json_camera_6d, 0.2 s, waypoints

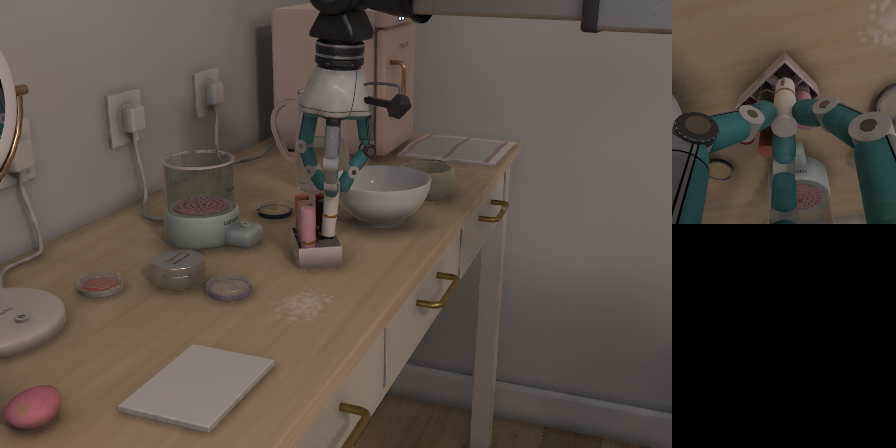R -4 -54 1036, -5 93 36, -91 10 -41, 14, tips 0 -15 147, 14 7 146, -13 7 146. Camera 398, 0 -95 -32
{"arm": {"position": [-0.004, -0.054, 1.036], "rotation": [0.418, 0.348, -0.839, -0.907, 0.104, -0.409], "gripper": 0.014, "thumb": [0.000, -0.015, 0.147], "index": [0.014, 0.007, 0.146], "middle": [-0.013, 0.007, 0.146]}}

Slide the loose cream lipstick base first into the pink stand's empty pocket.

{"arm": {"position": [-0.004, -0.036, 1.042], "rotation": [0.418, 0.348, -0.839, -0.907, 0.105, -0.409], "gripper": 0.000, "thumb": [0.000, -0.006, 0.142], "index": [0.004, -0.001, 0.140], "middle": [-0.005, 0.001, 0.141]}}
